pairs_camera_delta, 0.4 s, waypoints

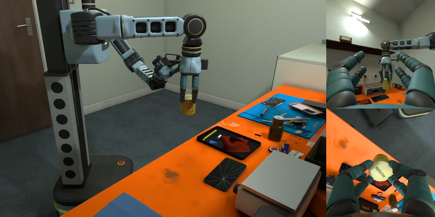R 83 -41 827, -2 92 40, 10 -40 91, 30, tips 20 -23 130, 19 24 130, -19 24 130, -19 -24 130. L 29 -197 1047, 27 -32 -91, -94 13 -32, 64, tips 19 40 131, 19 -40 131, -19 -40 131, -19 40 131. Camera 465, 1 -92 -39

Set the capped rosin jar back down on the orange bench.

R: position x=+12 y=+108 z=-56 rotation rx=-0.7 ry=+0.2 rz=-0.4 grip=-15 thumb thumb_x=-2 thumb_y=+26 thumb_z=-11 index index_x=+4 index_y=-40 index_z=-23 middle middle_x=+4 middle_y=-41 middle_z=-23 ring ring_x=+3 ring_y=+42 ring_z=-24 | L: position x=+0 y=+0 z=+0 rotation rx=-0.1 ry=+0.0 rz=+0.0 grip=+1 thumb thumb_x=+0 thumb_y=+0 thumb_z=+0 index index_x=+0 index_y=+0 index_z=+0 middle middle_x=+0 middle_y=+0 middle_z=+0 ring ring_x=+0 ring_y=+0 ring_z=+0
